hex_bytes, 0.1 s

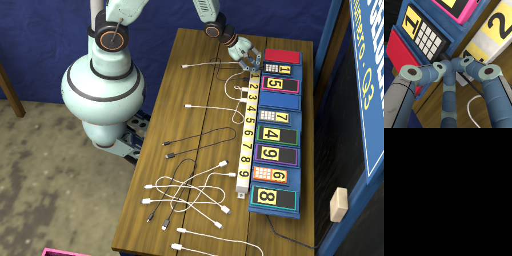R 244 1145 1218, 69 72 -10, -71 69 11, 0, tips 0 -2 144, 8 7 146, -8 7 147. Base. Camera 1232, -1 78 62, 100 1 0

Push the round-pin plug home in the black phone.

7FD82E7D2800800800FFF8007B380D84D83381A7B382681A800800800
